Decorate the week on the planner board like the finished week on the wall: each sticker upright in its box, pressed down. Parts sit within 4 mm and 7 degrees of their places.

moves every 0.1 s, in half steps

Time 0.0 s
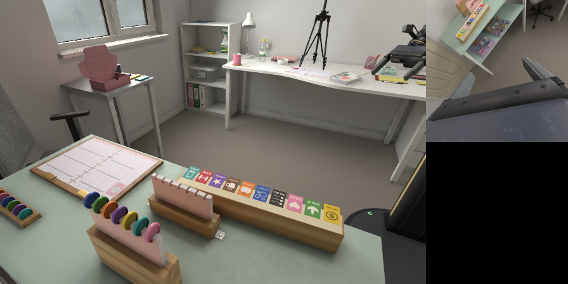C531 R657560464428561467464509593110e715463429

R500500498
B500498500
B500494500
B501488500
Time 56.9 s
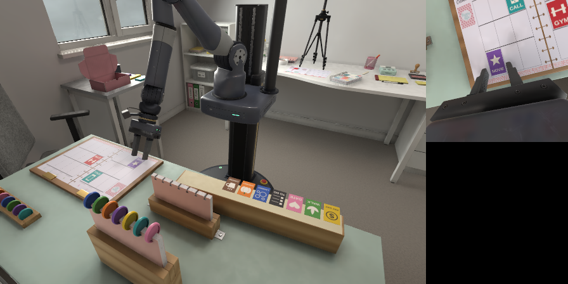C531 R427622420475586456412499547042e460490460

R498496499500500500460
R495494496498500499460
R494498495498500499460
R495506496
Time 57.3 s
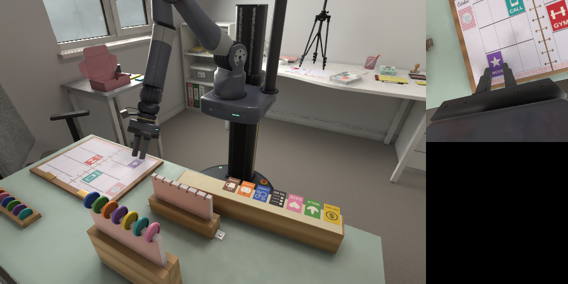C531 R426621419476586456412500547023e460490461

R500516497
R500520500
R499514502
hold
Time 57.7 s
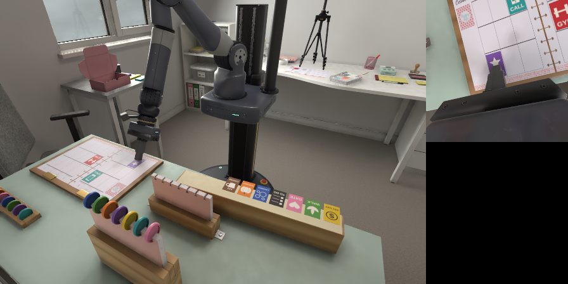C531 R426623419476586455412500547000e458492459

R498500499
R498492496
R492490485
R489494480
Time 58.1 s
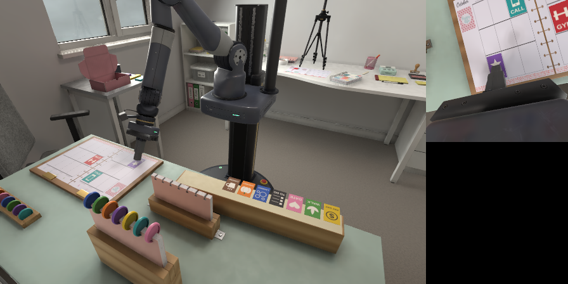C531 R425622417476586455412500547000e459491459

R490508484
R495516493
R498512499
R498508499
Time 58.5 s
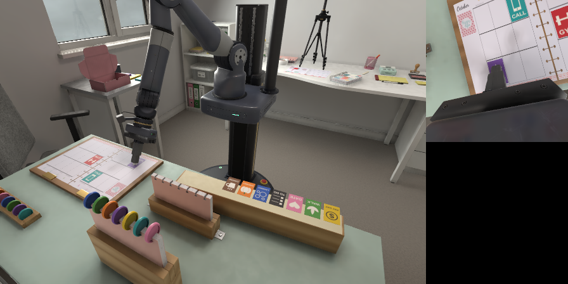C531 R424623415476586455412500547000e459493458

R498500496
R497492495
R492490485
R489494480
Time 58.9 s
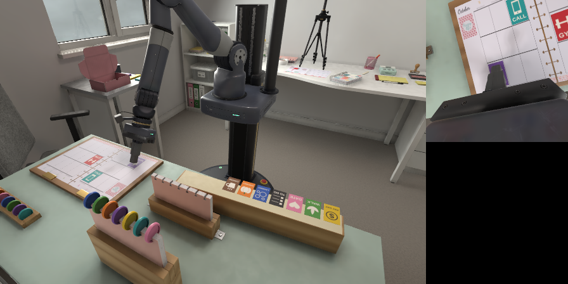C531 R423622413476586456412500547000e459492458

R490506484
R495516493
R498512499
R498502499500500500510
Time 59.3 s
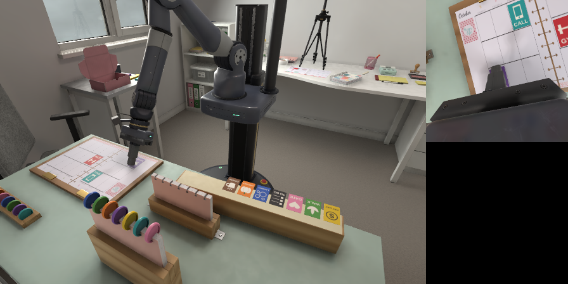C531 R422623411476586456412500547000e459494457

R500500500500500500505
hold
hold
hold
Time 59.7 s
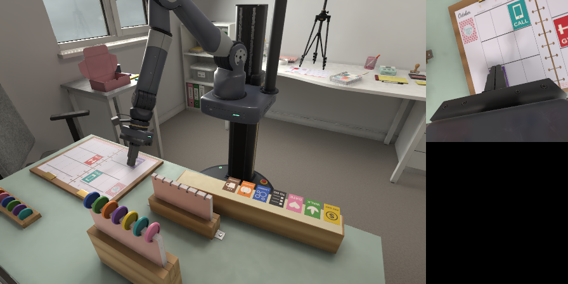C531 R422623411476586456412500547000e459494457

R502486501
R504472501
R522470493500498500500
R546470481501494498540
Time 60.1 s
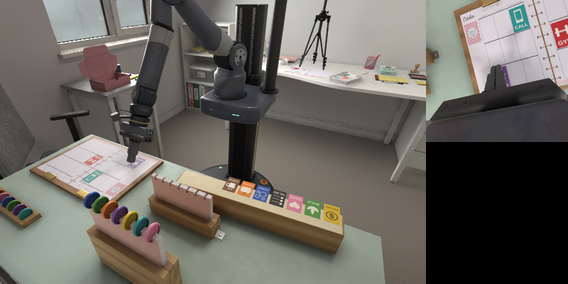C531 R424619410476586456412500547000e462490458

R569464470503492500540
R583458463503492503538
R592454458502494504500
R589456458499496504500
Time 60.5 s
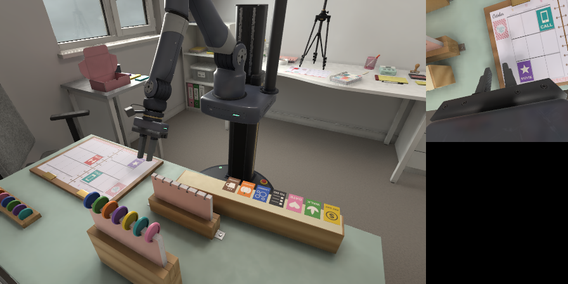C531 R441610402478587456409498542031e476482455

R592456458499498504500
R589462458498500506500
R584468462496500505500
R577478469495502503500
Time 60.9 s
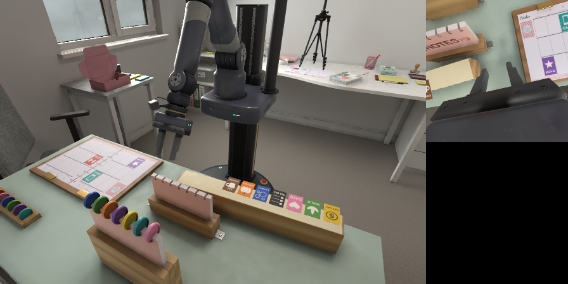C531 R458603394475585455409495542042e491476454

R577482472495504503500
R587486467492502503500
R598492466492502501500
R603500470493502499500
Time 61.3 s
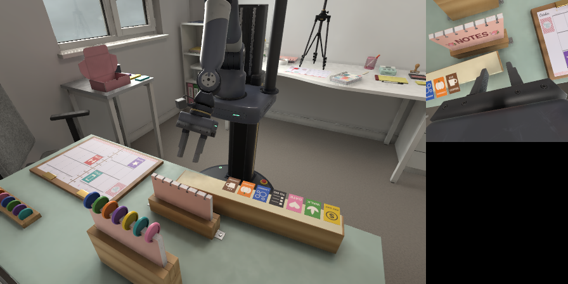C531 R480599386472582451410495544042e504475452

R606506470492500501500
R604514469490498499500
R596516469490496499500
R572514475490494499500
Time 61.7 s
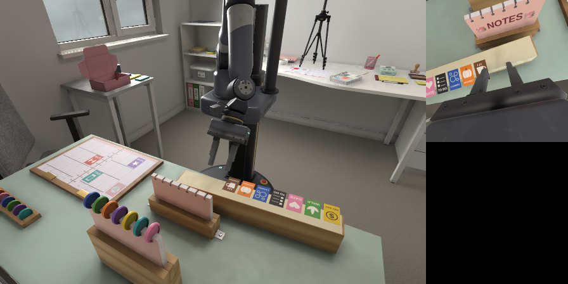C531 R502602379472579445410498543042e517479446

R550512482493494499500
R529506488496496499500
R515502495
R507500498498498499500
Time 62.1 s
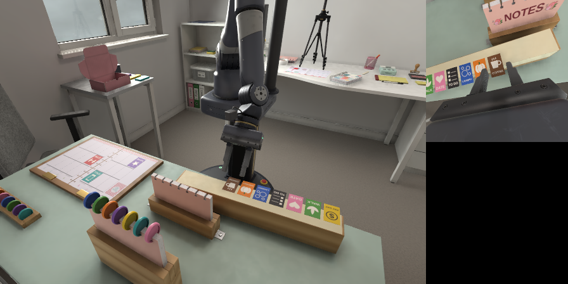C531 R510604376474577442409499541042e522481444

R503500500
hold
hold
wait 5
R497498503
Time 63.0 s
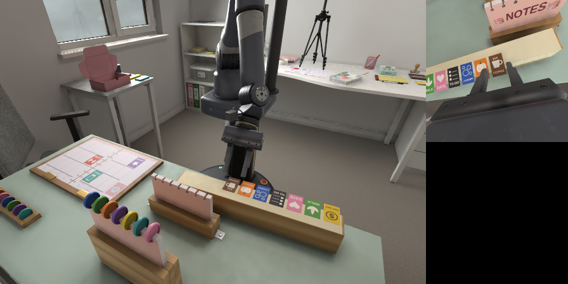C531 R511604375474577441408500540042e522482443

hold
hold
hold
R499508502
R499518502
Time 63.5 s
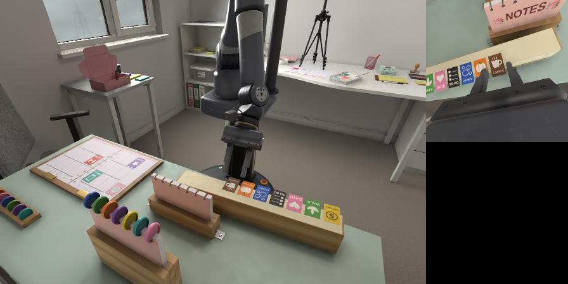C531 R510605376474577441408500540042e522482443

R499522502
R499520502
R499512502
hold
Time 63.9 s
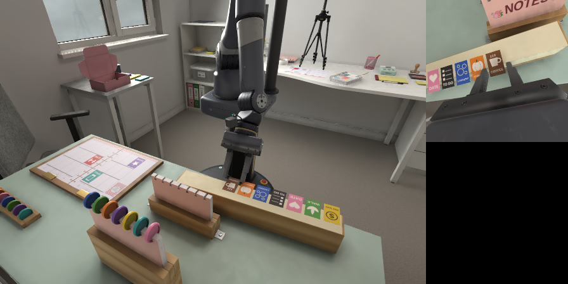C531 R510609375474577441408500540042e522485440

hold
hold
R502504501
R502508501
